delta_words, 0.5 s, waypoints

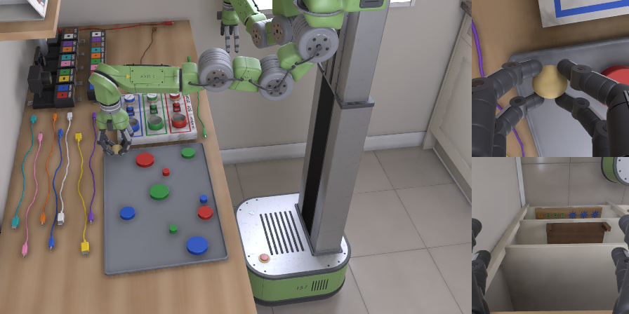R 5 1161 2057, 0 100 0, 17 0 -98, 126, tips 18 -74 147, 18 74 147, -18 74 147, -18 -74 147. L -338 1114 1298, 1 100 0, 100 -1 1, 13, tips 19 14 146, 18 -16 146, -18 -14 146, -18 13 146. Base. Camera 1157, 2 66 75, 100 -3 0

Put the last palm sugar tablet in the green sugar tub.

R right 1 tipaway 0 L right 62 up 35 away 76 cw 24 close 13t500491496i500512495m500511495r500489496 B500500500
